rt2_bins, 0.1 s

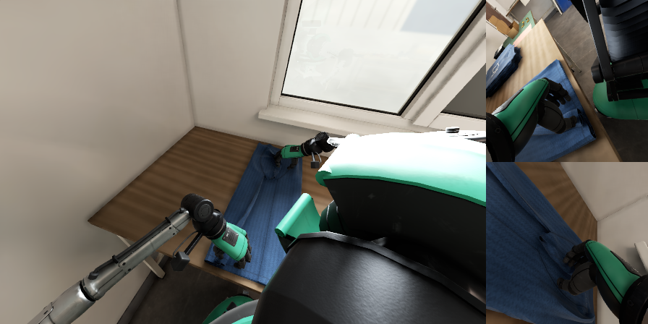R 310 -646 819, 14 -17 -98, 91 42 5, 35, tips 15 22 125, 21 72 126, 4 71 125, -13 72 122, -27 74 110. L 212 -184 811, 9 4 -100, 90 42 10, 35, tips 15 -22 124, 21 -71 125, 4 -72 125, -13 -72 122, -27 -74 109. Base. Head -48 38. Camera 98 -64 1337, 47 -58 -66, -74 -67 7

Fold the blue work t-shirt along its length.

0 124 126 128 127 130 128 159 128 128 128 128 128 128 128 128 128 128 128 128 128 128 128 125 127 128 127 129 128 159 128 129 128 128 128 128 128 128 128 128 128 128 128 128 128 128 128 128 128 128
